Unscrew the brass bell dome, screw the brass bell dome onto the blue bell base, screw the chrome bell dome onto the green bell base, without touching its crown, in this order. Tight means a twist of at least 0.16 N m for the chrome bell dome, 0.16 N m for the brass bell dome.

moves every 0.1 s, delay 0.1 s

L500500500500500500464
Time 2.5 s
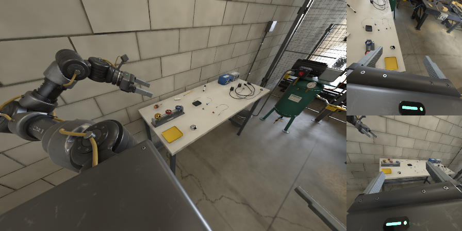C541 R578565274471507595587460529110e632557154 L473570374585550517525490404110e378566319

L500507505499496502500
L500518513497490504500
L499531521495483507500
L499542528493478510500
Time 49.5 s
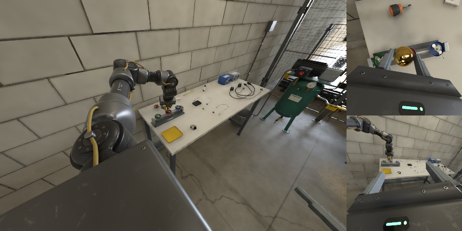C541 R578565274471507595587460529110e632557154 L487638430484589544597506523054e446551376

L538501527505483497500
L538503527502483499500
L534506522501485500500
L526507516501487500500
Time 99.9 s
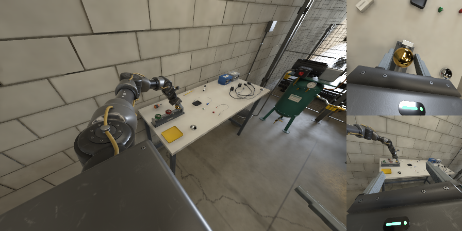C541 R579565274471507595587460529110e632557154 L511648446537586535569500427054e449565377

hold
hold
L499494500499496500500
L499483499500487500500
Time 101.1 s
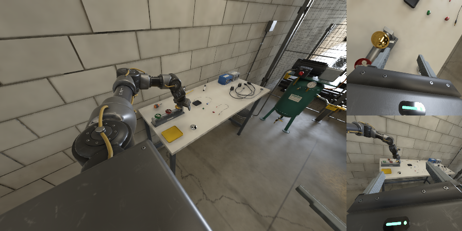C541 R579564274471507595587460529110e632557154 L523638425528586543584500446074e448560377

L524509459499498500500
L524512460
L521518466500499500500
L514523476
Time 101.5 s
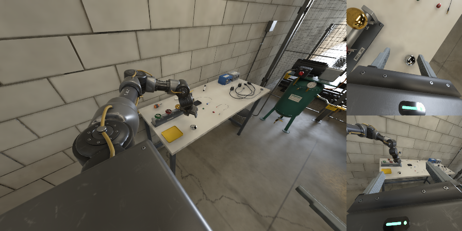C541 R579564274471507595587460529110e632557154 L533642408527586543585499448074e456562378

L508525486
L504520492
L502513495
L501508497
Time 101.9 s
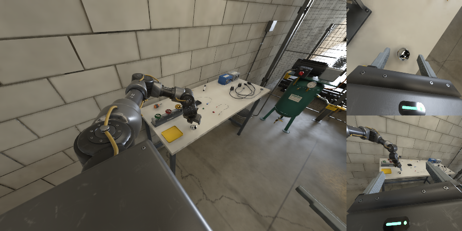C541 R578564274471507595587460529110e632557154 L537651401526586543585500448074e462567378

L501504499
hold
hold
hold
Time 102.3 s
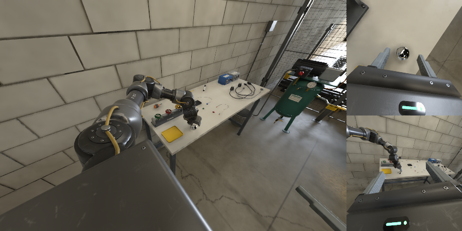C541 R579564274471507595587460529110e632557154 L538653400527586543585500448074e462568378

L501505502500500500496
L503512504
L504520505
L504524506
L503521504499500500500
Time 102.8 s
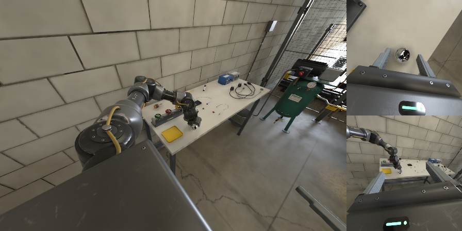C541 R579564274471507595587460529110e632557154 L539658402526586543585500448070e464571378

L501517501
L500511499500500500500
L500506499e504501499
L501502500
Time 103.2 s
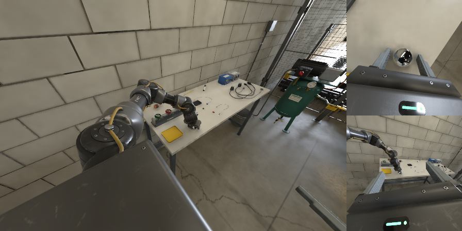C541 R579564274471507595587460529110e632557154 L539665403526587542586500448070e466574377

hold
hold
L500502500499500500479
hold
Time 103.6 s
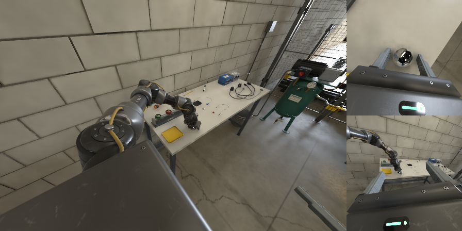C541 R579565274471507595587460529110e633558154 L540666403526586543586500448070e467575377

hold
hold
hold
hold
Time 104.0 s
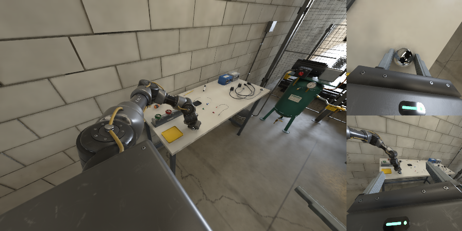C541 R579565274471507595587460529110e633558154 L539666403526587543586500448054e467574377

L501502500500500500494
hold
hold
hold
L500489501
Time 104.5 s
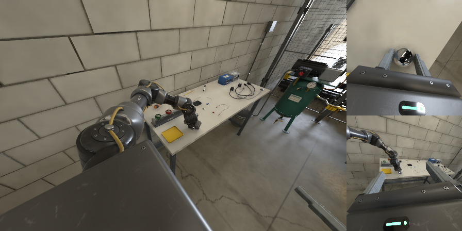C541 R579565274471507595587460529110e632558154 L540666403526587543586500448054e467575377

L499475501500499500500
L496458502500495499500
L491450501500491500500
L485447503500485500500
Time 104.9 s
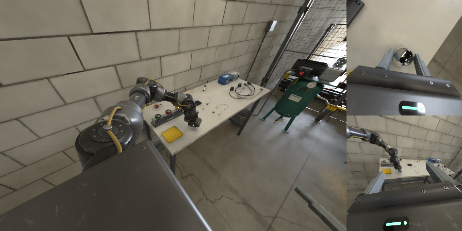C541 R578565274471507595587460529110e632557154 L539657403525586543587499450054e465570377

L478451505500480501500e501475503
L464468508500476501500e497475502
L452485511500474501500e491477501
L444496512500473501500e487479500
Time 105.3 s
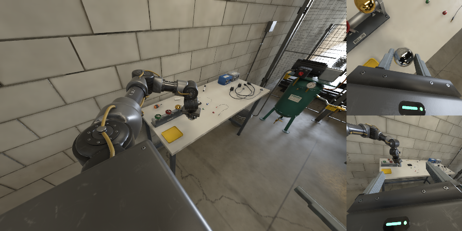C541 R578565274471507595587460529110e632558154 L530639405514586548596499473054e463561379

L443498511500472500500e487479499
L444500510500471500500e489482499
L449501509500471500500e493486499
L454501509500470501500e499486499
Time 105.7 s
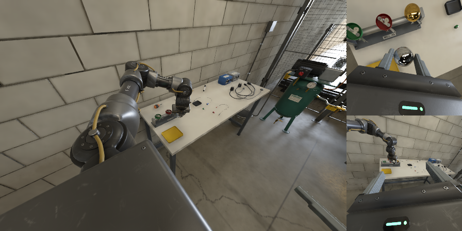C541 R579565274471507595587460529110e633557154 L509638409496587550599499511054e457553378

L458502508500469501500e501490499
L460503507500469501500e503496500
L463503506500471500500e503495500
L472503504500476500500e504494500
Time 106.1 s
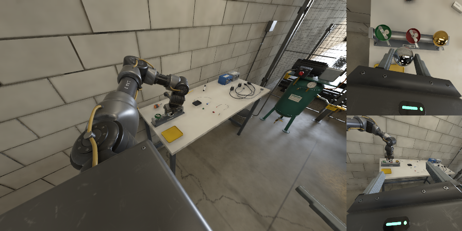C541 R579565274471507595587460529110e632557154 L491638412475587544586499550054e457549378

L483503502500482500500
L491503501500488501500
L495503501500492500500
L497502500500495500500
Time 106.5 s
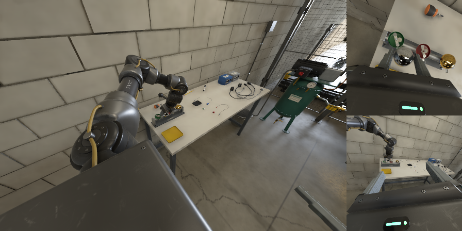C541 R579565274471507595587460529110e632557154 L482640414464586535569500572054e459548378

hold
L499500500500499500500
L500500500
hold
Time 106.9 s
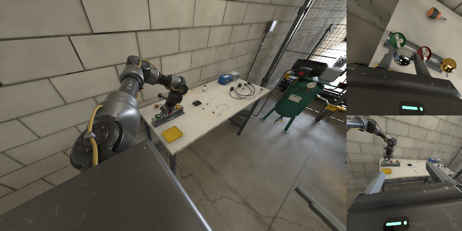C541 R579565274471507595587460529110e633557154 L481641414462586533566500575054e459549378

hold
L491500502
L481500504499500500500
L474501505
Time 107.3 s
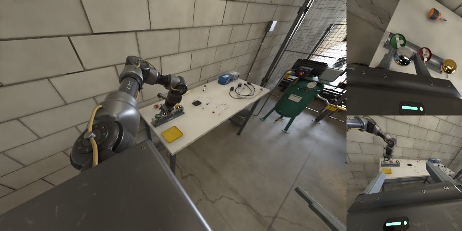C541 R578565274471507595587460529110e632557154 L479641414462586533566500575054e458549378

L475503506
L480505505
L486506503
L491506502
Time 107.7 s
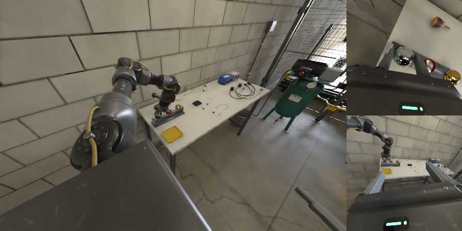C541 R579565274471507595587460529110e633557154 L471642416463587532566500575054e450550377

L496506501
L499507500
L500507500
L500506500
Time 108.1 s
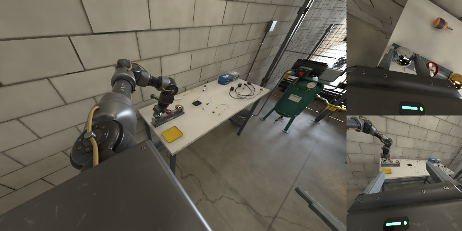C541 R579565274471507595587460529110e632557154 L469645417462587533566500575054e448552377

L500505500
L500504499
L500503500500502500500
L501502500500510500500
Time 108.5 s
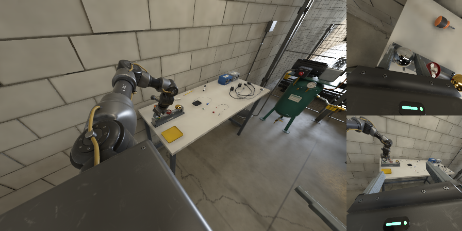C541 R579565274471507595587460529110e632557154 L469647417462587533566500575054e449553377

L501502501500520500500
L502502501500529500500
L502502501500535499500
L502502501500537499500
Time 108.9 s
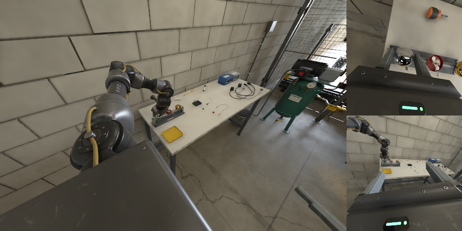C541 R579565274471507595587460529110e632557154 L469647417473586543585500553054e441553376

L502502501499538500500
L502502501499538500500
L502502501500538500500
L502502500500538500500
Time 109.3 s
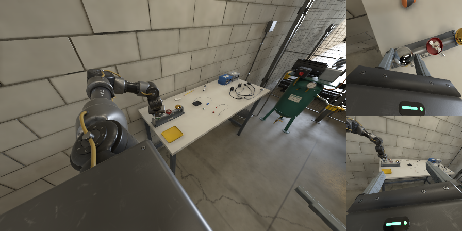C541 R579565274471507595587460529110e632557154 L470647418499587550600500503054e421558368

L502502500500538500500
L502502500500538500500
L503502499500538500500
L502502499500538500500
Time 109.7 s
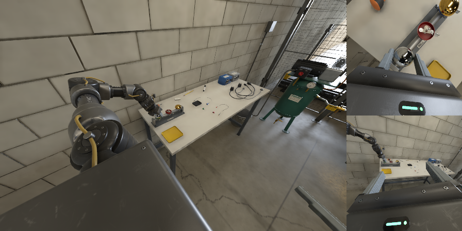C541 R579565275471507595587460529110e633557154 L471647418524587544588500453054e407562358

L502502499500538500500
L502502499500533500500
L501501499500527501500
L501499499500517501500
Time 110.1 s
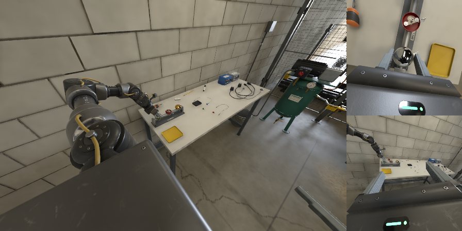C541 R579565274471507595587460529110e633557154 L472647417542586528556499417054e404562356

L501498500
L501497500
hold
hold
L500500500498486503510
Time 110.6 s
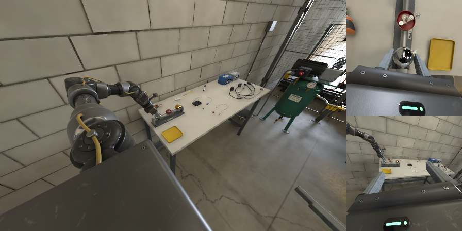C541 R579565274471507595587460529110e633557154 L472647416544587523547500412054e405562356

L499503500495470507509
L497504500491456509500
L497503500488449510500
L497502500485445508500
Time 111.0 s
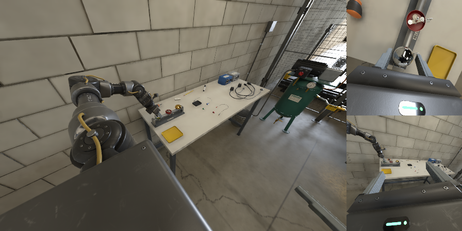C541 R579565275471507595587460529110e633557154 L471648417528591530575499434063e409560360

L497502499484444506500
L497502498483443503500e544491523
L498502496483444500500
L499501497484443496500
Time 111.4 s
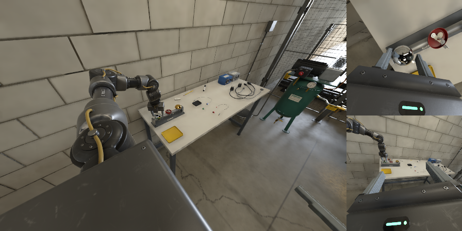C541 R578565274471507595587460529110e632557154 L470649416501598519600499504063e425557370

L500501498487444494500
L500500499493444495500
L499500499497445498500
L499500499499444500500e501498501
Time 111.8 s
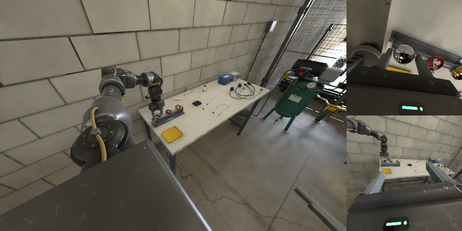C541 R578566274471507595587460529110e632558154 L470649416500600500567500574063e433558373

L500500500500444500500
L501499500500444500500
L500500500500444500500
L500500500500444500500
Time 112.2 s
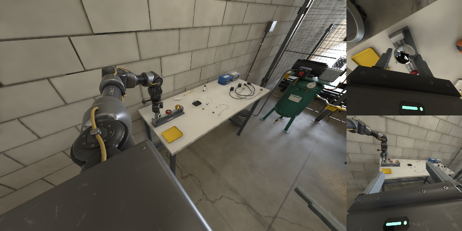C541 R579565274471507595587460529110e632558154 L470649416500600500495500600063e433558373

L500500500500444500500
L499500500500445500500
L499500500500444500500
L500500500500444500500e500499501
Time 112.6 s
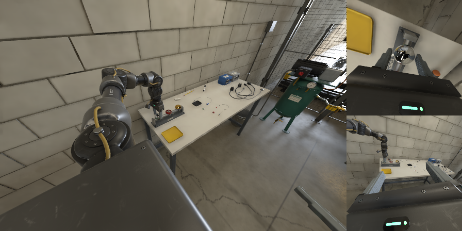C541 R579565274471507595587460529110e632558154 L470649416500600500426500568063e433559373

L500500500500445500500
L501499500500452499500
L500500499500463500487
L500500499500492500500
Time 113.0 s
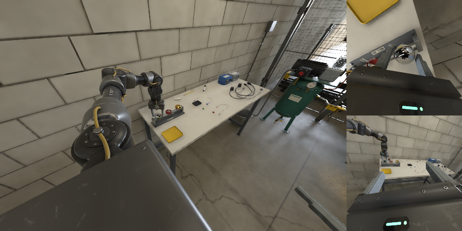C541 R579565274471507595587460529110e632557154 L470649416500600500400500500063e433559373

L500500500500523500500
L500500500500547500500
L500500500500558500500
L501500500500562500500
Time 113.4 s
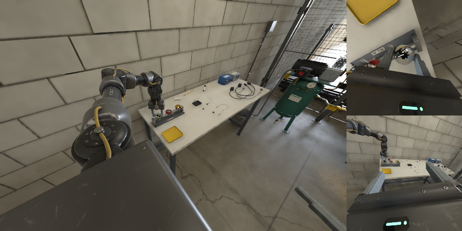C541 R578565274471507595587460529110e632557154 L470649416500600500402500518054e433559373

L501500500500562500493e501495501
L501500500500563500504
L501500500500563500500
L501500500500563500500
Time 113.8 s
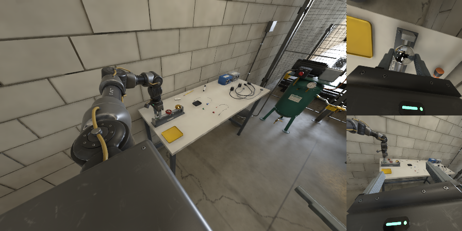C541 R579565274471507595587460529110e633558154 L470649416500600500450500587054e433558373

L501499500500563500500
L501500500500562500500
L501500500500563500500e501496500
L501500499500563500500
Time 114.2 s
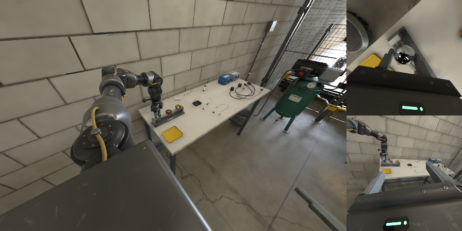C541 R579565274471507595587460529110e633558154 L470649416500600500534500594054e434557373

L501499499500563500500
L501499499500563500500
L501499499500564500500
L501499499500564500500e501496499
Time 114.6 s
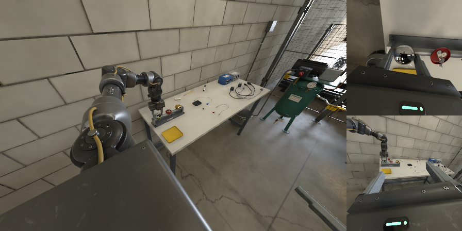C541 R579565274471507595587460529110e633557154 L470649416500600500594500534054e434556373

L501499499500563500500
L501499499500562500500
L500499499500563500500
L500499499500563500500
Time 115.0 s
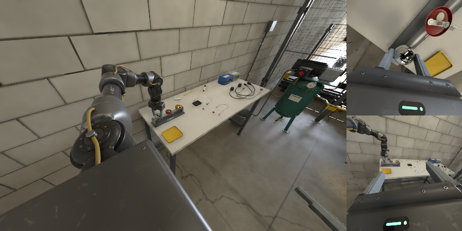C541 R579565274471507595587460529110e632557154 L470649416500600500586500449054e434555373

L500499499500563500500
L500499499500564500500
L500499500500561500500
L500499500500554500500
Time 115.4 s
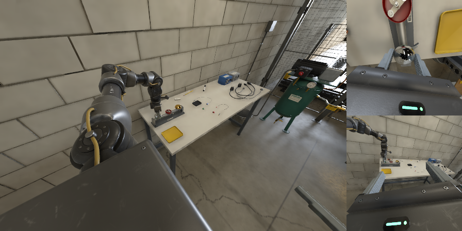C541 R578565274471507595587460529110e632557154 L470649416500600500515500401054e434555373

L500499500501545500500
L500499500501528500500
hold
hold
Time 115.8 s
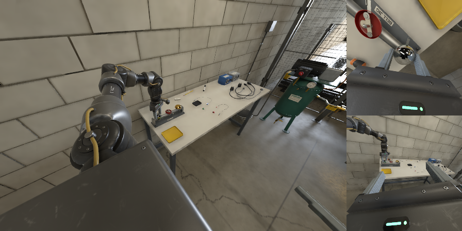C541 R578565274471507595587460529110e632557154 L470649416500600500455500411054e434555373

hold
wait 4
L500498500500485500510
L500498500500468500508
L500498500500453500500e499499500
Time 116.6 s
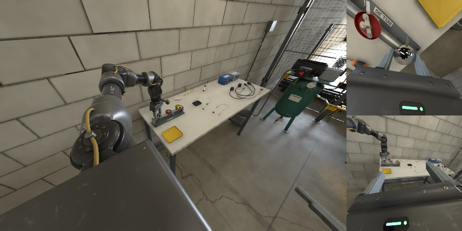C541 R578565274471507595587460529110e632557154 L470649416500600500460500409056e434555373

L499500499500445500500
L500500500500442500500
L500500500500440500500
L500500500500440500500
